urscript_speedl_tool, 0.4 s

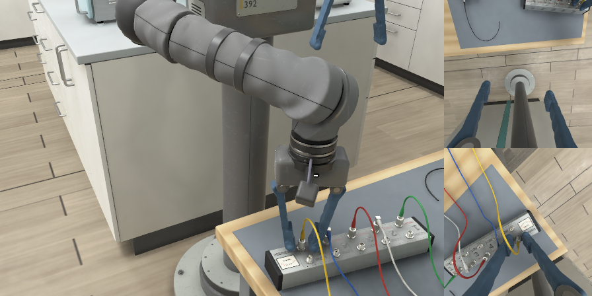R 122 492 532, 0 100 0, -100 0 6, 20. L 251 284 883, 0 100 0, -98 0 -21, 124. Camera 546, 0 52 86, 100 1 0

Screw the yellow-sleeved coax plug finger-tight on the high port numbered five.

speedl(in_tool([0.001, 0.000, 0.000, 0.00, 0.00, -1.98]), a=5) # right
rq_move(213) # right
speedl(in_tool([0.000, 0.000, 0.000, 0.00, 0.00, 0.00]), a=5) # left
rq_move(0) # left
